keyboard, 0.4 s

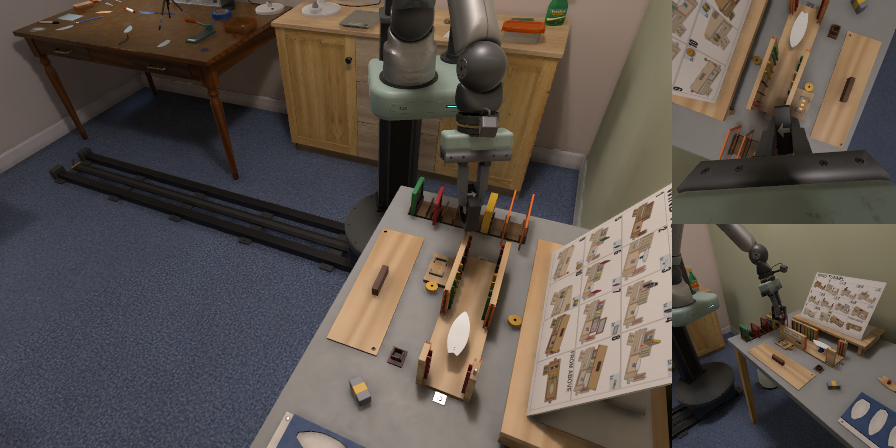R 214 513 605, -1 94 -34, -100 -1 0, 19. Base. Camera 671, -4 68 73, 100 6 0

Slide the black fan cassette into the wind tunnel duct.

> d2 s11 e17 x3
